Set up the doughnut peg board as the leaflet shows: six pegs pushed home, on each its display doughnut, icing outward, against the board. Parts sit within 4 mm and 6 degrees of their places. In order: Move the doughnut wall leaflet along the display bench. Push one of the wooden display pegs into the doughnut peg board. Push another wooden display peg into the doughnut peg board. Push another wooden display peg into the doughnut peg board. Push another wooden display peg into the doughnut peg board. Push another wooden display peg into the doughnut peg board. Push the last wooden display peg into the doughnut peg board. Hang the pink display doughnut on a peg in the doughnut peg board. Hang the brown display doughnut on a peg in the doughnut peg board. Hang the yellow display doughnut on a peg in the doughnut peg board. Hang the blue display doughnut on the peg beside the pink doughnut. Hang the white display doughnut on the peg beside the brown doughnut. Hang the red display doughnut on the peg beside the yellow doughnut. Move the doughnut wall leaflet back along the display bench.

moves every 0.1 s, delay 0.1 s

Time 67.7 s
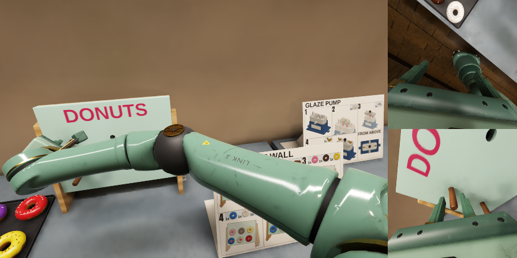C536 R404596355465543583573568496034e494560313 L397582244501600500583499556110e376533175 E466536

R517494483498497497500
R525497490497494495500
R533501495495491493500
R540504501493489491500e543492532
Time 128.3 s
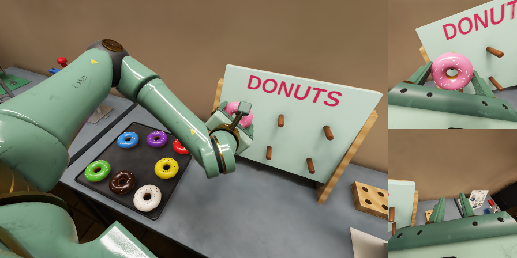C544 R615536310584534542553431450034e615518232 L532588355538526589575548454089e456543342 E535544

hold
hold
L503504507e503496500
L506507515e503495500
L508507519e503494500
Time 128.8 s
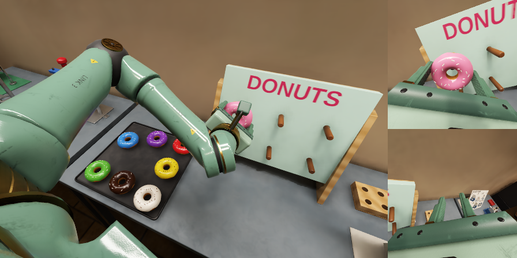C544 R615536310584534542553431450034e615518232 L533589356538526589575548454089e457543342 E535544

L508506519
L508505518
L508505518
L507506517
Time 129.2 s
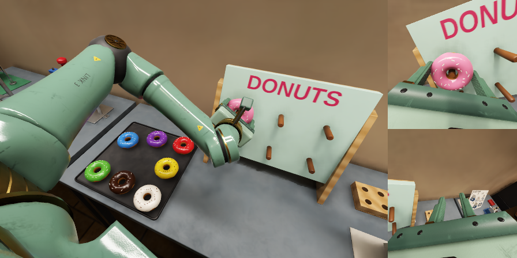C544 R615536310584534542553431450034e615518232 L536592364538526589575548454089e459541341 E535544

L506506515e506498499
L505504511
L503502507
L501501503
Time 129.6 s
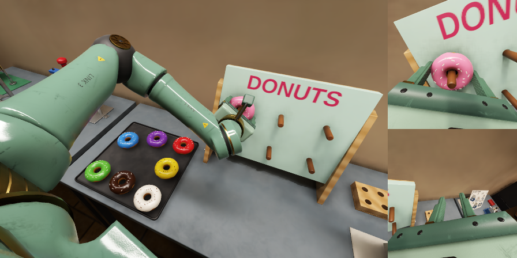C544 R615536310584534542553431450034e615518232 L539594371538526589574548454090e461541341 E535544

L501501503
hold
hold
L500501502
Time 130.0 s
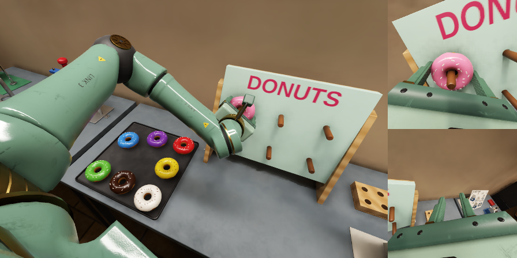C544 R615536310584534542553431450034e616518232 L540594371539526589574548453089e461541342 E535544

L500500500
hold
L500500500500500500515
L499500500
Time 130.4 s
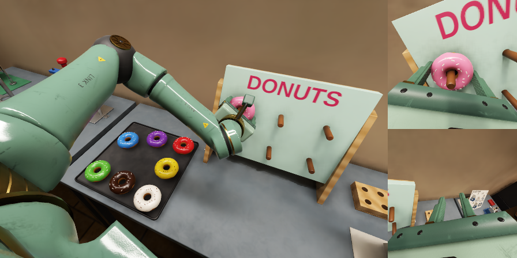C544 R615536310584534542553431450034e615518232 L539594371538526589574548454089e461541341 E535544

L499499499
L499499498
L498498496
L494496487
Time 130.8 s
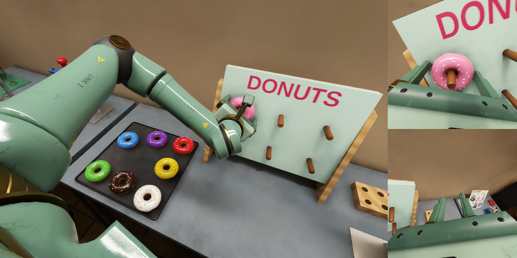C544 R615536310584534542553431450034e615518232 L539594370538526589574548454104e460541341 E535544

L490494478e494501501
L486494475499499500500e493501501
L484495477498498499500e492503501
L477501483494496499500
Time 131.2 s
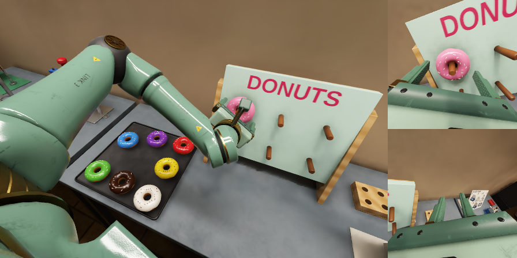C544 R615536310584534542553431450034e615518232 L534592362538527588575547453104e458542342 E535544

L470508491489493499500
L466512498486491499500
L464515500484490499500e472498499
L463516501483490499500e470497497
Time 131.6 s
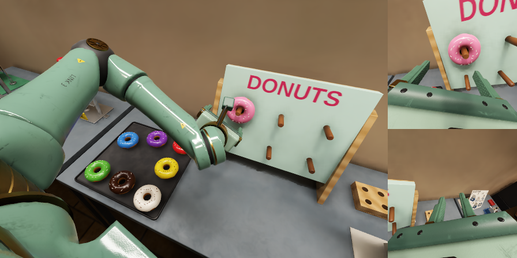C544 R615536310584534542553431450034e615518232 L522596358530541586580538454104e449543342 E535544

L463516502483490499500e467496496
L464516501484490499500e468497495
L464516500484489499500e470499493
L464516498484489499500e468499492
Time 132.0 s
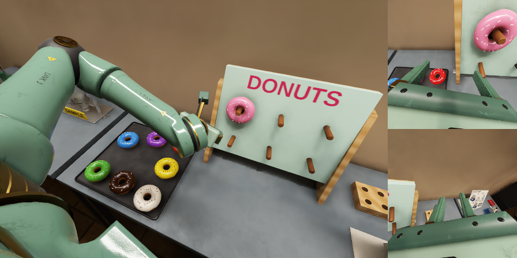C544 R615536310584534542553431450034e615518232 L505604359517563576588524460104e432542339 E535544

L463516497484490499500e466498490
L464515496484490499500
L464514495484490499500
L464515494484490499500
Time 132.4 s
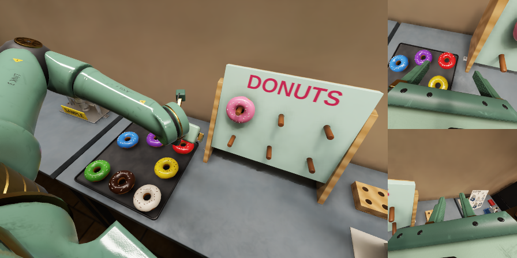C544 R615536310584534542553431450034e615518232 L489610357508579561594514469104e418541334 E535544

L464515493484489499500
L464514493484489499500
L464514492484490499500
L463514491483490499500
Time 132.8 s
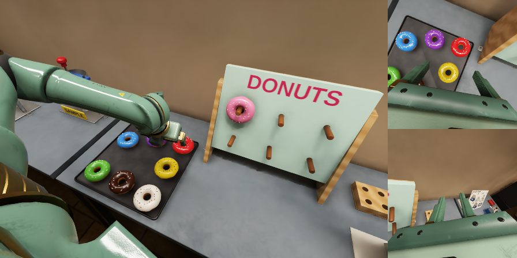C544 R615536310584534542553431450034e615518232 L476616354503590544598507480104e408542329 E535544

L464513490483490499500
L464513490484489499500
L465513490484489499500
L466512489484490499500
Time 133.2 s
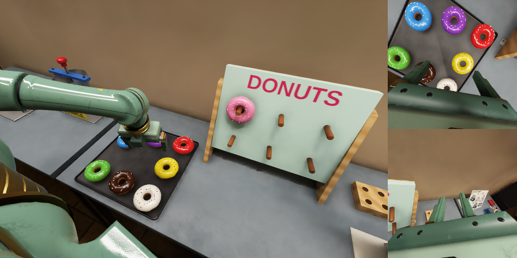C544 R615536310584534542553431450034e615518232 L460622350500598521600501494104e396544319 E535544

L466512488484490498500
L466513487484490498500
L467513487484490499500
L469514488485490499500
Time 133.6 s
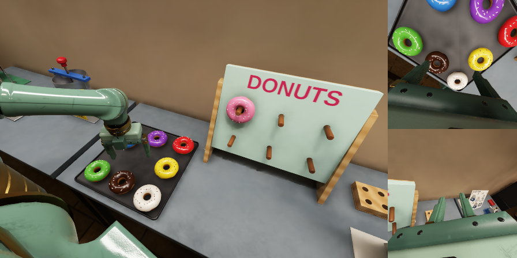C544 R615536310584534542553431450034e615518232 L444628344502600495599499511104e388546309 E535544

L473516488487492499500
L481516490490494500500
L489514493494496500500
L496509496
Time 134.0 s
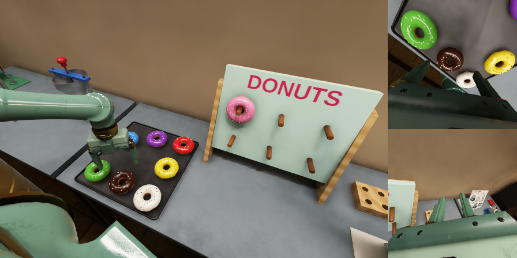C544 R615536310584534542553431450034e615518232 L436634340504598481598500520104e387546308 E535544

L498504498
hold
hold
hold
L500509497
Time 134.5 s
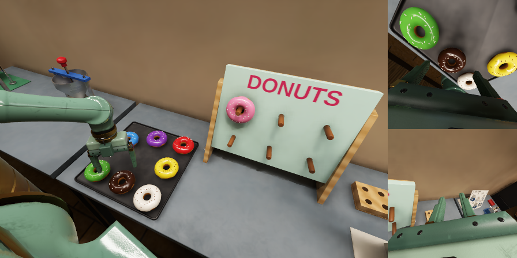C544 R615536310584534542553431450034e615518232 L435635340505598480598500521104e387546308 E535544

L500519493
L501524492499500500500
L501524493
L501522495
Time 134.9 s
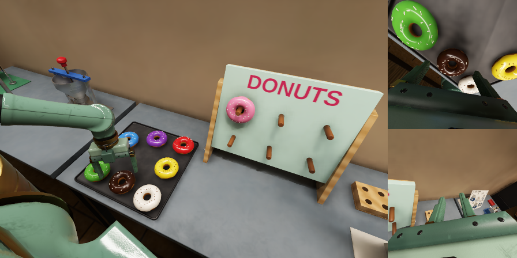C544 R615536310584534542553431450034e615518232 L435642338504598479598500521104e389546310 E535544

L501520495
L501517496
L501514497
L500508498
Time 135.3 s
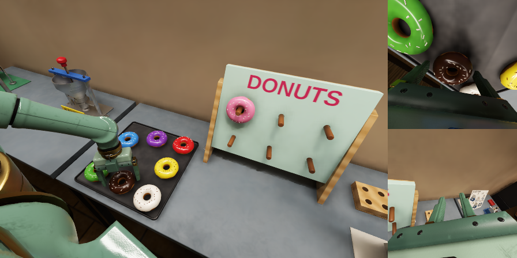C544 R615536310584534542553431450034e615518232 L436652335504598479598500521104e393548316 E535544

hold
hold
L500499500500500500479
hold
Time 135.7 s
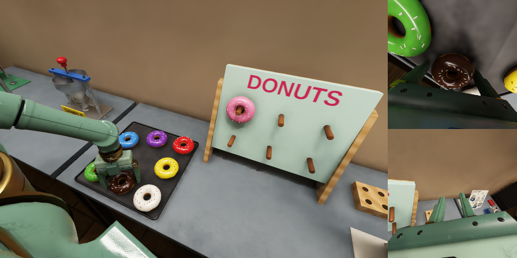C544 R615536310584534542553431450034e615518232 L436653335504598479598500521104e393548316 E535544

hold
hold
L500498499
L501489500500500500493
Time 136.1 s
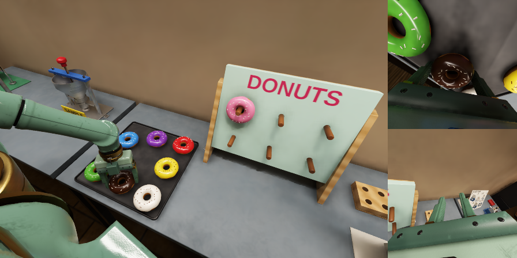C544 R615536310584534542553431450034e615518232 L436653335504598479598500521090e393548316 E535544

L503480501501501500500
L512475502504502500500
L524473504508503500500
L535474506511504499500
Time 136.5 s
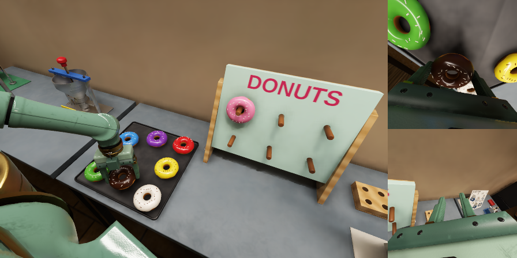C544 R615536310584534542553431450034e615518232 L441643336504599485598499518090e390547312 E535544

L543475508513506499500
L547477509515507498500
L549477509516507498500
L550478508516506498500
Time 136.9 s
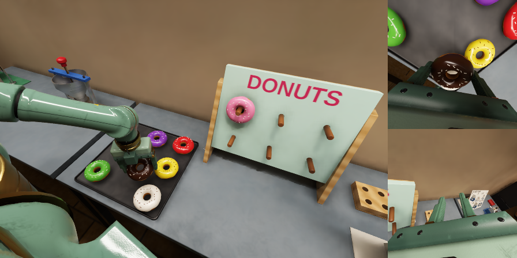C544 R615536310584534542553431450034e615518232 L460633340505600506599494508090e396546319 E535544

L551478507515506498500
L551477506515507497500
L551477506516507497500
L551477505516507497500
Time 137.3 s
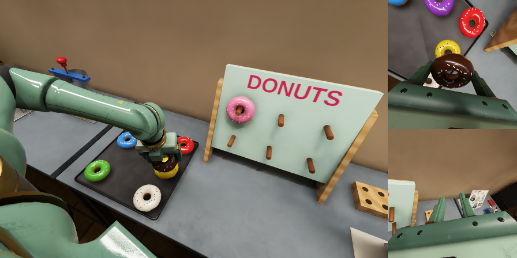C544 R615536310584534542553431450034e615517232 L482624344510596528600491497090e409546329 E535544

L551477503516506498500
L551476502516506498500
L551476501516507497500
L550476500516507497500
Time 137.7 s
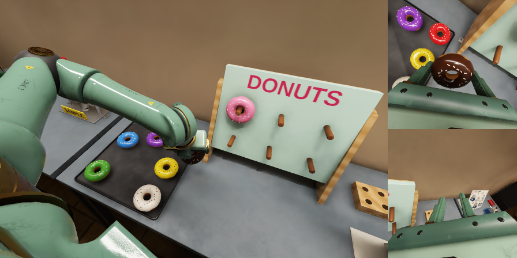C544 R615536310584534542553431450034e615517232 L501615345515588545599490487090e424546337 E535544

L550475498516506497500e555493510
L550475497516506498500
L550475496516506498500
L550475493515506498500
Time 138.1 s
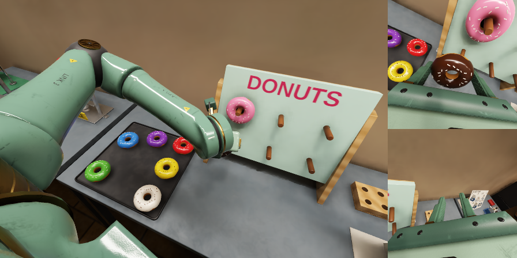C544 R615536310584534542553431450034e615518232 L523606344523574563597491476090e447544342 E535544

L550474492515506498500
L549475491515506498500e551492491
L549475491515506498500
L546478494514505499500
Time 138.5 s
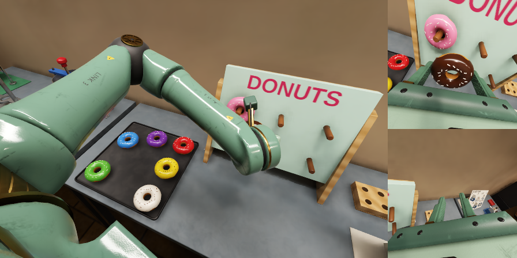C544 R615536310584534542553431450034e615518232 L547594341531556577594496465090e474540338 E535544

L539482498511504499500
L528489502507504499500
L518495506504503499500
L508499506502501500500
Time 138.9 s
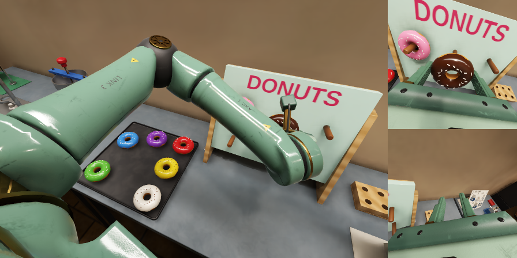C544 R615536310584534542553431450034e615518232 L560589342535546581592500460090e484540335 E535544

L502500503
L500500501
hold
hold
hold
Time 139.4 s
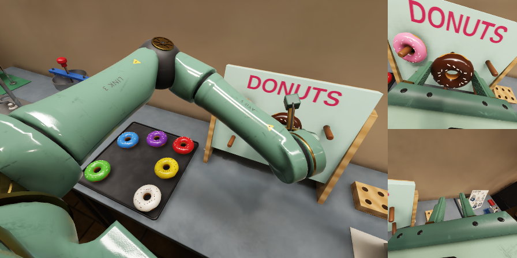C544 R615536310584534542553431450034e615518232 L561589343535546581592500460090e484540334 E535544

hold
hold
L499499499
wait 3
L501503507
L503506514501500499500e499501500
L506507518
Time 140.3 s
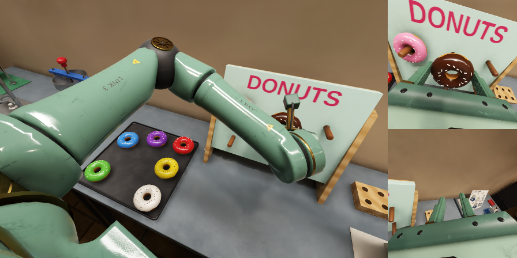C544 R615536310584534542553431450034e615518232 L561589344535546582592500460090e484541335 E535544

L508506518
L508506518
L508505518
L507506517
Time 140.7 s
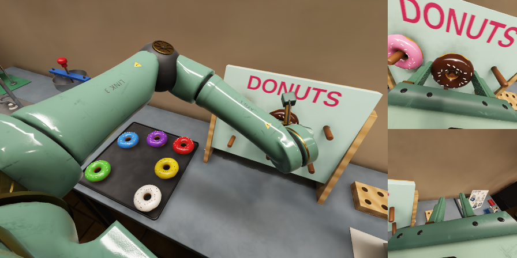C544 R615537310584534542553431450034e615518232 L565593353535545582592500461090e484543335 E535544

L506506515
L505504512
L503502507
L501501503
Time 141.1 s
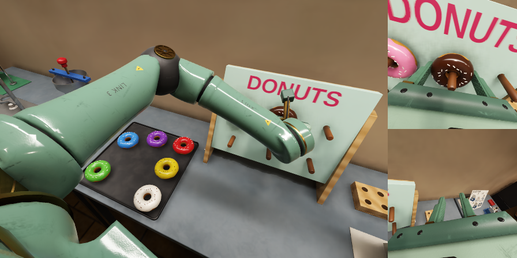C544 R615537310584534542553431450034e615518232 L567595359535545582592500460090e484544335 E535544

hold
hold
L500500501
L500499500500500500514
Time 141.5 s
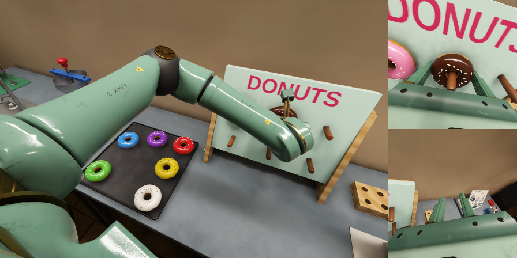C544 R615536310584534542553431450034e615518232 L568595359536545582592500460090e484544335 E535544

L499499500
L499499499e501496500
L499499498
L498498496
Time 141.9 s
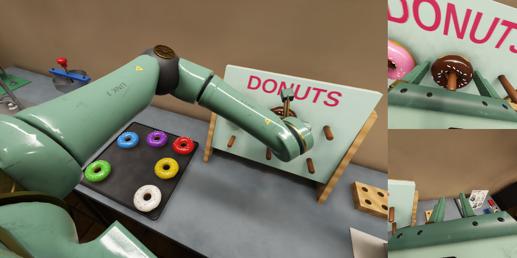C544 R615536310584534542553431450034e615518232 L567595359536545582592500460104e484543334 E535544

L494496487
L490494478
L486493473500500501500
L483495473498501502500e495494502
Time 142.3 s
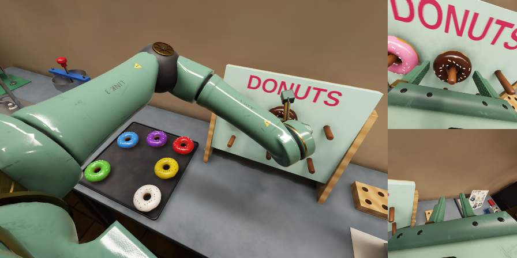C544 R615536310584534542553431450034e615518232 L565593354536545582592500460104e484542335 E535544

L478502480495503506500
L472510487492505510500
L469515494490507512500
L469517498489508513500
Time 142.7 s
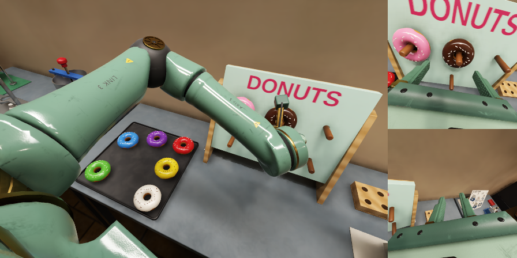C544 R615536310584534542553431450034e615518232 L556594345536553577589504456104e478540337 E535544

L468518500489508514500
L467517501489508514500
L466517502488508514500
L466517503489509513500e466495504
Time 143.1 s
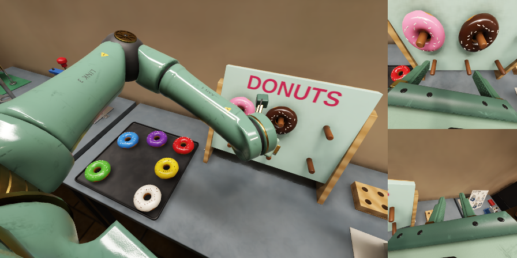C544 R615536310584534542553431450034e615518232 L541603345531573560580514442104e461539341 E535544

L466517504489509513500
L464517505489509513500
L463516505489510513500
L462517504489510513500
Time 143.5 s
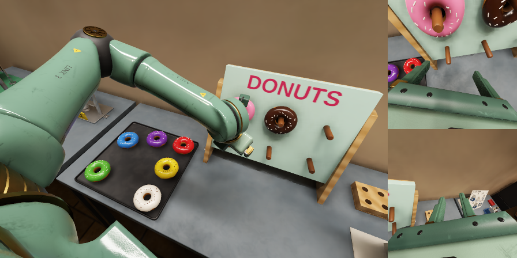C544 R615536310584534542553431450034e615518232 L526610346523587544568517429104e446538342 E535544

L462517505489510513500
L462517505489510513500
L462517504490511513500
L462517504490511513500
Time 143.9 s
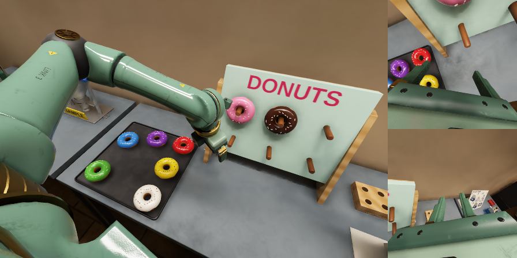C544 R615536310584534542553431450034e615518232 L510617348512596526553516417104e435540340 E535544

L462516504489510512500
L462516505489510512500
L462516505490511512500
L462516504490511512500
